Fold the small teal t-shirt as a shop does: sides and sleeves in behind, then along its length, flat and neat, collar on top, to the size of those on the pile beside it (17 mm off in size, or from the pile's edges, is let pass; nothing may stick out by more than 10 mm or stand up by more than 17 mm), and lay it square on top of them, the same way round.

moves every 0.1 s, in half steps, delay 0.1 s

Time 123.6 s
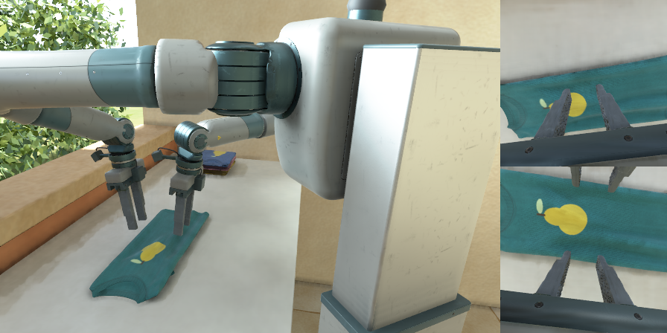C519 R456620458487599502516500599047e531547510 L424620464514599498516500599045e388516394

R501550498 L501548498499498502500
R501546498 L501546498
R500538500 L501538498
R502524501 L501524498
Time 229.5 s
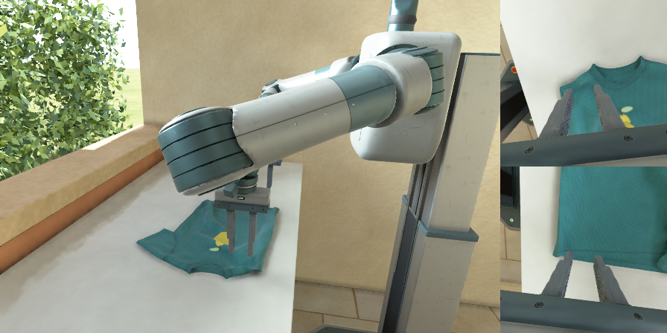C519 R514623526500600500401500517038e529539608 L499623435500600500401500517037e488531355

R510554498e507528495 L509554491
R507546499 L505546494
R504530500 L505530496
hold
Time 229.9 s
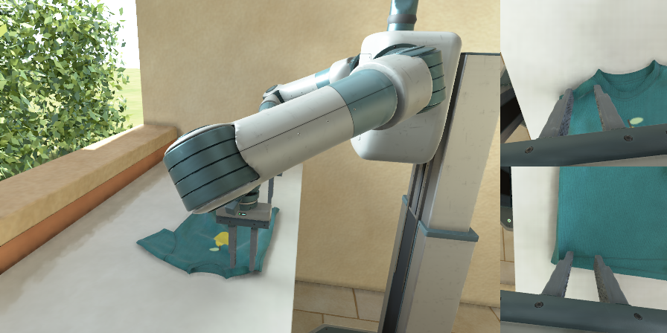C519 R515632526500600500401500517038e530545606 L499632434500600500401500517037e490537354

hold
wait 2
R503500499 L502500501
R503502499 L502502501
R503504499 L502504501
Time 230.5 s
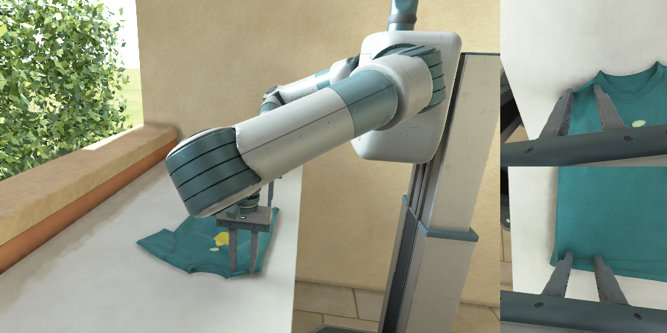C519 R515634526500600500401500517038e531546606 L500633433500600500401500517037e490538354

R502506501 L500504500
R502506501 L500504500
R502506501
R503506499 L503502499
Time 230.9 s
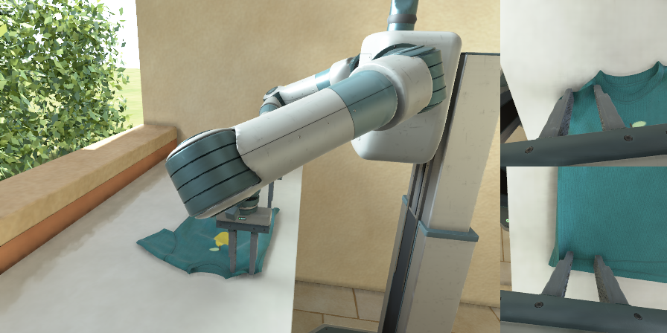C519 R515635526500600500401500517038e531546606 L499634433500600500401500517037e490539354

R503508499 L503502499
L503504499
R502506501
L502504501
